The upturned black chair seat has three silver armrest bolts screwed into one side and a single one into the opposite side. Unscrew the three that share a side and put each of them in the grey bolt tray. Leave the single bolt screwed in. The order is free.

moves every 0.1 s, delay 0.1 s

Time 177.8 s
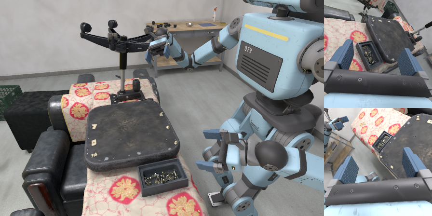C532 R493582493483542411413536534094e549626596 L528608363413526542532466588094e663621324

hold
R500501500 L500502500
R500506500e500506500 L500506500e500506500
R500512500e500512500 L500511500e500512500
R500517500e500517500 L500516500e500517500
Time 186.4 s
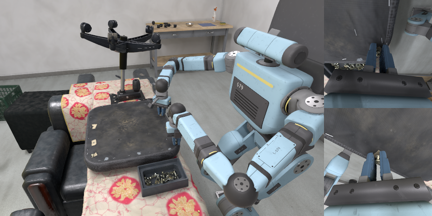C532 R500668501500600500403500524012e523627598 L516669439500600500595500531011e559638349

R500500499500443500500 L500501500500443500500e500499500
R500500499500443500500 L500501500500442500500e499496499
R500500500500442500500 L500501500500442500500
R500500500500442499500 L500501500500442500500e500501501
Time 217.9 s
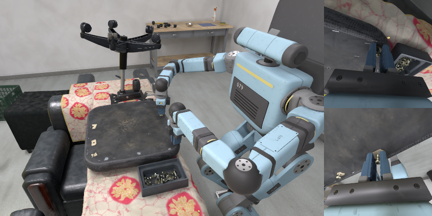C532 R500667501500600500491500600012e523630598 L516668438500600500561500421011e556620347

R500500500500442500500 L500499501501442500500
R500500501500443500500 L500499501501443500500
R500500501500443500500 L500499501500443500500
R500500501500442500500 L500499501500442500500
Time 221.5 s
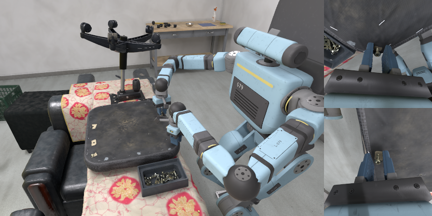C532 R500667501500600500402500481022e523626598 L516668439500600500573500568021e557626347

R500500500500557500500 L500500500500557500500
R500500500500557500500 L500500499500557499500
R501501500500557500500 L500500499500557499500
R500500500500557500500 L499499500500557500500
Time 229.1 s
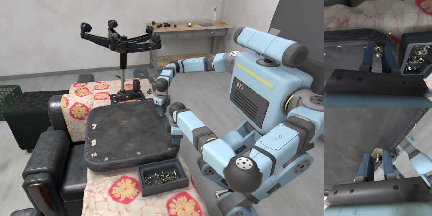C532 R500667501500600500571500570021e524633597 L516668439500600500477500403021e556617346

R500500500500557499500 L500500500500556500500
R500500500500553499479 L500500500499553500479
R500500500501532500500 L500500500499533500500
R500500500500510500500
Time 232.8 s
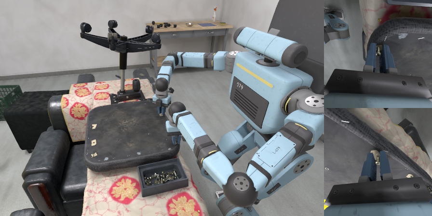C532 R500666501500600500592500460012e521618599 L516668439500600500401500485012e559638350

R500498500500500500500
hold
R500498500500501500510 L500498500500500500510
R500499500500504500500 L500499500500503500500
R500500500500511501500 L501500500500511500500
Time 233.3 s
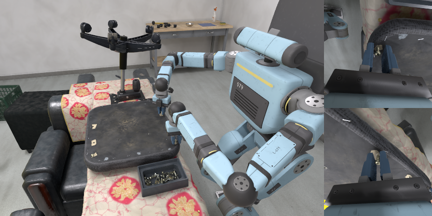C532 R500666501500600500591500458016e521618598 L516667439500600500401500486022e559638350

R500500500500529500500 L501502500500530500500
R500501500500548500500 L500501500500548500500
R500501500500556500500 L500501500500555500500
R500501500500557500500 L500500500500557500500
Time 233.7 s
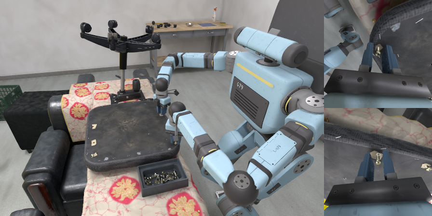C532 R500666501500600500547500412022e522620598 L516668439500600500412500548022e558634349

R500500500500556500500e500502500 L500500500500557500500
R500500500500556500500 L500500500500557500500
R500500500500557500500 L500500500500557500500
R500500500500557500500 L500500500500557500500
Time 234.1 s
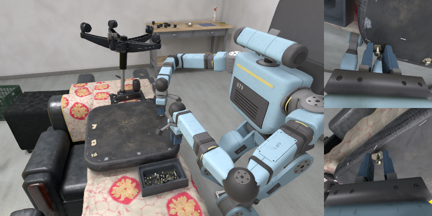C532 R500666501500600500462500407022e522622598 L516668439500600500482500598022e557630348

R501500500500557500500 L500499500500557500500
R500500500500557500500 L500500500500557500500
R500500500500557500500e501503501 L500500500500557500500
R500500500500557500500 L500500499500557500500
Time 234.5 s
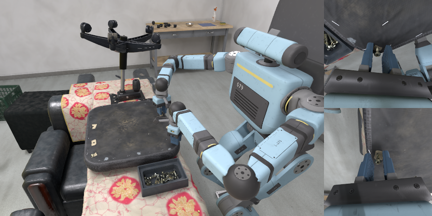C532 R500667501500600500404500471022e522624598 L516668439500600500565500576022e557625347

R500500500500557500500 L500500500500557499500
R500500500500557500500 L500500500500557499500
R500500500500557500500 L500500500501557500500
R500500500500557500500 L500500500501557500500
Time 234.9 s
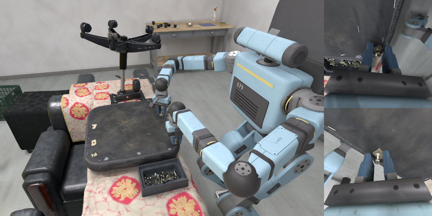C532 R500667501500600500417500556022e523627598 L516668439500600500600500497022e556622347

R500500499500557500500e501504501 L500500500500556500500
R500501500500557500500 L500500500500556500500
R500500500500557500500 L500499500500557500500
R500499500500556500500 L500499500500557500500
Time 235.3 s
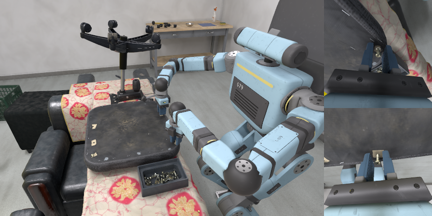C532 R500667501500600500491500600022e523630598 L516668439500600500562500421022e556619347

R500500500501557500500 L500500500500557500500
R500500500501557500500 L500500500500557500500
R500500500500557500500 L500500500500557500500
R500500500500557500500e501505499 L500500500500557500500
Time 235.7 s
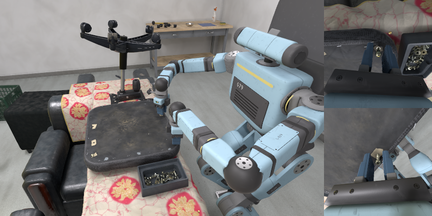C532 R500666501500600500571500570022e524633597 L516668439500600500478500402022e555616346

R500501500500557500500 L500500500500557500500
R500500500500553500478 L500500500500553500478
R500500500500532500500 L500500500500533500500
R500500500500510500500
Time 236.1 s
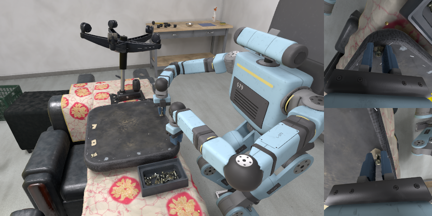C532 R500666501500600500600500506012e525636597 L516668439500600500419500442012e555615346

R500500500
R500500500500496500500 L500500500500496500500
R500500500500475500500 L500500500500475500500
R500500500500453500500 L500500500500453500500e500500500
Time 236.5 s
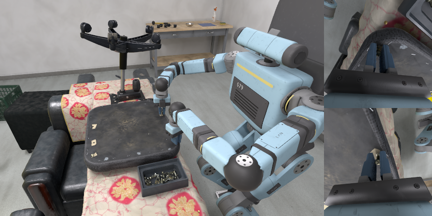C532 R500666501500600500598500522012e525635597 L516668438500600500429500429011e555615346

R500500500500444500500 L500500500500444500500
R500500500500443500500 L500500500500442500500
R500500500500443500500e498490501 L500500500500442500500
R500500500500442500500 L500500500500442500500
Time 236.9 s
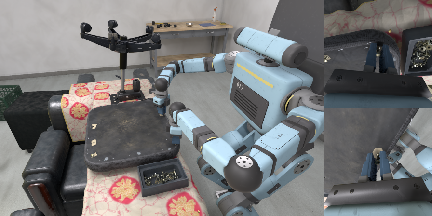C532 R500666501500600500546500589012e524631597 L516668438500600500510500400011e556616346

R500500500500442500500 L500500501500443500500
R500500500500442500500 L500500501500443500500
R500500500500442500500 L500500501500442500500
R500500501500442500500 L500500501500442500500
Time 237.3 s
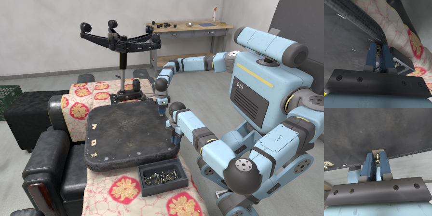C532 R500666501500600500459500591012e523629598 L516668438500600499584500445011e556619347

R500500501500442500500 L500500501501442500500
R500500501500443500500e498490501 L500500501501442500500
R500500501500443500500 L500500501500442500500
R500500501500442500500 L500500501500443500500
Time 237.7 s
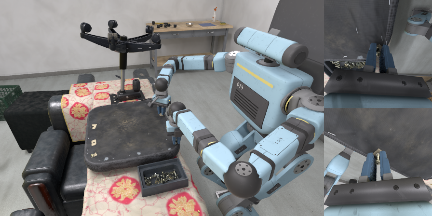C532 R500666501500600500403500525012e522625598 L516668438500600500595500532011e556623347

R500500501500442500500 L500500501500443500500
R500500501500442500500 L500500501500442500500e501505500
R500500501500443500500 L500500501500442500500
R500500501500443500500 L500500501500442500500
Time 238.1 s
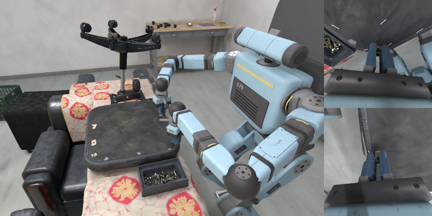C532 R500666501500600500420500440012e522623598 L516668438500600500535500594011e557626347

R500500501500442500500 L500499501500443500500
R500499501500442500500 L500499501500443500500
R500499501500442500500e499492500 L499499501500442500500
R499499500500443500500 L500499500500442501500
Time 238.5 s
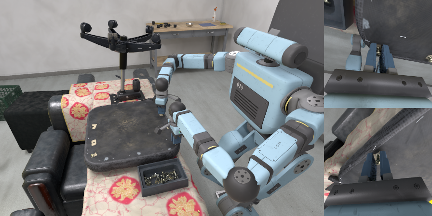C532 R500666501500600500498500400012e522621598 L516668438501600500449501586011e558631348

R499499500500443500500 L500498500500442501500
R500498500500442500500 L500498500500442500500
R500498500500442500500 L500498500500443500500
R500498500500446500500 L500498500500447500500
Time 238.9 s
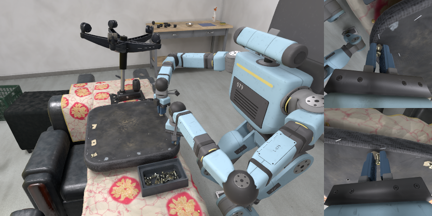C532 R500666501500600500576500436012e522619598 L516667438500600500401500513011e559636349

R500498500500467500500 L500498500500467500500
R500498500500489500500 L500498500500489500500
hold
hold
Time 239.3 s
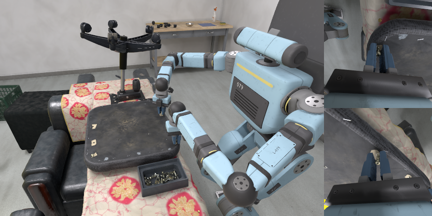C532 R500666501500600500592500461012e522618598 L516667438501600500401501484011e559638350

R500499500500504500510 L500499500500504501510
R500500500500511500500e500498501 L500500500500511501500
R500501500500530500500 L500500500500529500500
R500501500500548500500 L500500500500548499500
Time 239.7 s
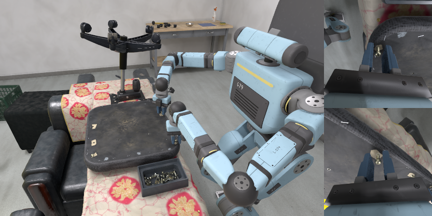C532 R500666501500600500580500440022e521618598 L516667438500600500400500507021e559636349

R500501500500556500500 L500501501500556499500
R500500500500557500500 L500500500500557500500
R500500500500557500500e500502500 L500500500501557500500
R501500500500557500500 L501500500500557500500
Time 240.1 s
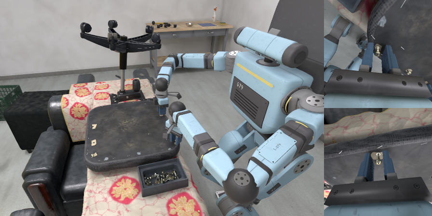C532 R500666501500600500505500400022e522620598 L516667439500600500442500581021e558632348

R500500500500557500500 L500500500500557500500
R500500500500557500500 L500500500500557500500
R500500500500557500500 L500500500500557500500
R500500500500556500500 L500500500500557500500
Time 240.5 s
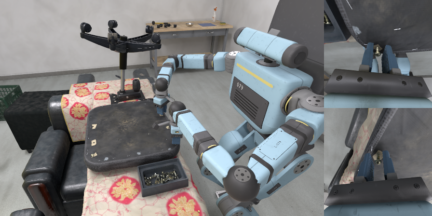C532 R500666501500600500426500433022e522623598 L516668439500600500526500596021e557627347

R500500500500557500500e501503501 L500499500500557500500
R500500500500557500500 L500500499500557500500
R500500500500557500500 L500500500500557499500
R500500500500557500500 L500500500500557499500
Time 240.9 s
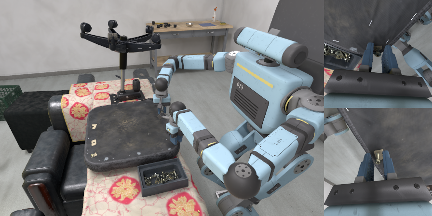C532 R500666501500600500401500515022e523625598 L516667439500600500591500541021e556623347

R500500500500557500500 L500500500500557500500
R501500500500557500500 L500500500500557500500
R500500499500557500500e500502499 L500500500500556500500
R500500500500557500500 L500500500500557500500
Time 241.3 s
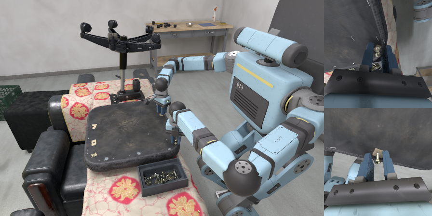C532 R500666501500600500449500586022e523628598 L516668439500600500589500455021e556620347

R500500500500556500500 L500499500500557499500
R500500500501557500500 L500499500500557499500
R500500500501557500500 L500500500500557500500
R500500500500557500500 L500500499501557500500
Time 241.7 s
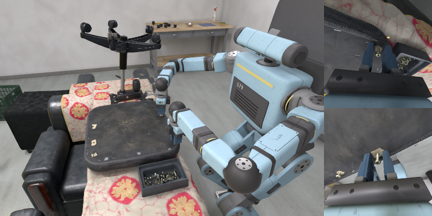C532 R500666501500600500534500594022e523631597 L516667439500600500522500402021e555617347

R500500500500557500500 L500500500500557500500
R500500500500557500500 L500500500500557500500
R500501500500557500500 L500500500500557500500
R500500500500553500478e501505499 L500500500500552500479e499492501
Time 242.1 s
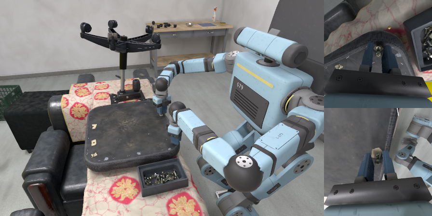C532 R500666501500600500594500533022e524635597 L516667438500600500438500422021e555615346

R500500500500532500500 L500500500500532500500
R500500500500510500500 L500500500500511500500
hold
hold
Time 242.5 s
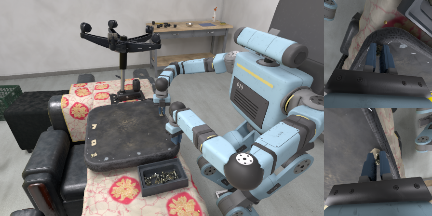C532 R500666501500600500600500505011e525635597 L516667438500600500418500443012e555614346

hold
R500500500500496500500 L500500500500496500500
R500500500500475500500 L500500500500475500500
R500500500500453500500 L500500500500453500500
R500500500500444500500 L500500500500444500500
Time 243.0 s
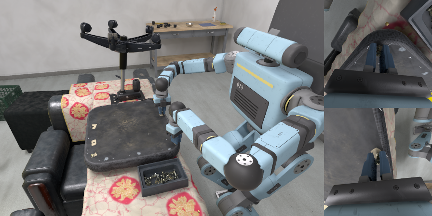C532 R500666501500600500591500542011e524634597 L516667438500600500445500416012e555615346

R500500500500443500500 L500500500500442500500
R500500500500443500500 L500500500500442500500
R500500500500442500500 L500500501500443500500
R500500500500442500500e498490501 L500500501500442500500
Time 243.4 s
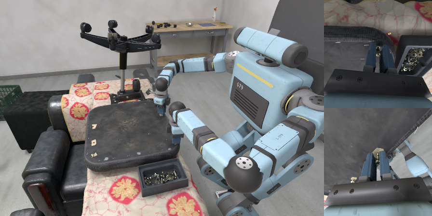C532 R500666501500600500524500597011e524631597 L516667438500600500531500405012e556618347

R500500500500442500500 L500500501500442500500
R500500500500442500500 L500500501500442500500
R500500501500442500500 L500500501500442500500e501504499
R500500501500442500500 L500500501500443500500
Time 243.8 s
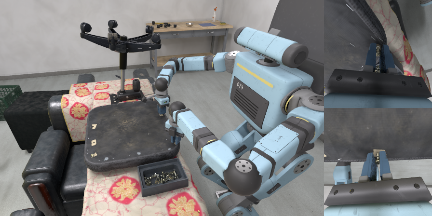C532 R500666501500600500439501579011e523627598 L516667438500600500594500466012e556620347

R500500501500443501500 L500500501500443500500
R500500501500443500500 L500500501500442500500
R500500501500442500500 L500500501500442500500
R500500501500442500500e498490500 L500500501500442500500
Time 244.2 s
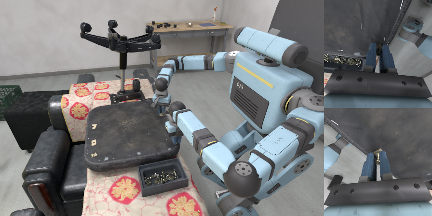C532 R500666501500600500400500502011e523625598 L516667438501600500586500552012e556623347

R500500501500443500500 L500500501500443501500
R500500501500443500500 L500500501500443501500
R500500501500442500500 L500500501500442500500
R500500501500442500500 L500500501500442500500
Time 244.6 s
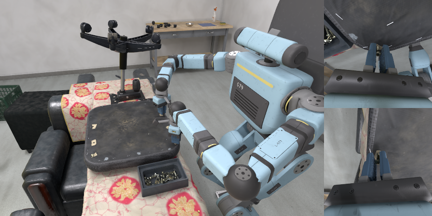C532 R500666501500600500436500423011e522622598 L516667438500600500513500599011e557627347

R500500500500443500500 L500500501500443500500
R500499500500443500500 L500499501500443500500e501507501
R500499500500442500500 L500499501500442500500
R500499500500442500500e499492501 L500499500500442500500
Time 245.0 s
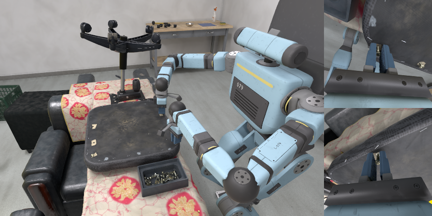C532 R500666501500600500520500402011e522620598 L516667438500600500431500572011e558631348

R500498500500442500500 L500499500500442500500
R500498500500442500500 L500498500500442500500
R500498500500447500500 L500498500500447500500
R500498500500467500500 L500498500500467501500
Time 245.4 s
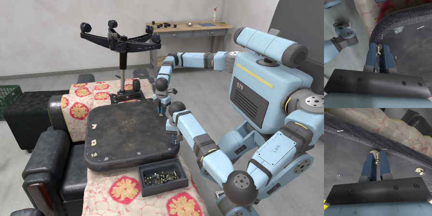C532 R500666501500600500588500452011e521618598 L516667438501600500400501494011e559636349

hold
hold
L500498501500500500500
hold
R500498500500500500510 L500499501500501500510
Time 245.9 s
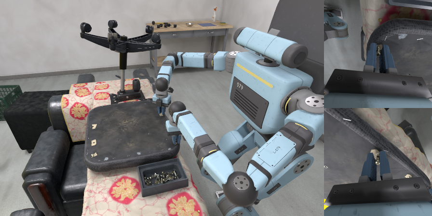C532 R500666501500600500592500460011e521618598 L516667438500600500401500484011e559637349

R500499500500504500500 L500499500500504500500
R500500500500511500500 L500500500500511500500
R500501500500529500500 L500501501500530500500
R500501500500548500500 L500502500500548500500
